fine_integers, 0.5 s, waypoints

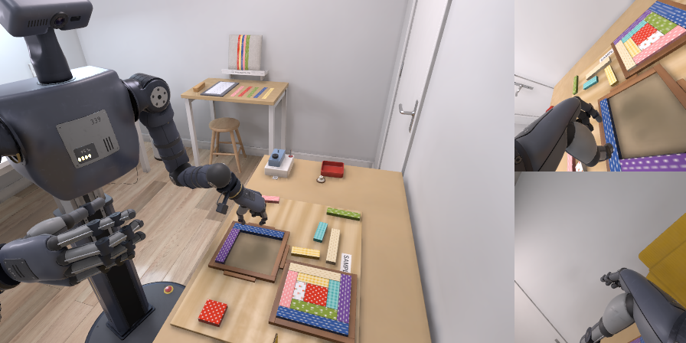R 494 -166 482, 10 99 5, 96 -11 26, 96, tips 15 -12 123, 21 106 124, 4 106 125, -13 107 122, -28 104 102. L 404 280 86, -18 12 -98, -82 -57 7, 27, tips 16 -17 124, 15 -76 126, 6 -43 74, -10 -41 65, -22 -40 58. Base. Camera 860 -313 751, -50 69 -53, 82 57 -3
49448,-16578,48240,-11260,-13244,-15027,9600,1494,-1204,12306,2112,10565,12424,394,10633,12532,-1255,10668,12163,-2815,10436,10223,40384,28008,8556,-27371,14452,3336,2747,1564,-1735,12390,1538,-7619,12574,604,-4345,7382,-973,-4053,6536,-2160,-3987,5814,0,0,0

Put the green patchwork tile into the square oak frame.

49457,-16572,48241,-11257,-13248,-15026,9600,1492,-1200,12307,2112,10562,12425,393,10631,12533,-1256,10666,12164,-2815,10434,10224,49364,40312,8581,-30972,6914,-758,2769,1463,-1735,12490,1534,-7596,12575,584,-4353,7402,-980,-4048,6515,-2156,-3932,5922,0,0,-2
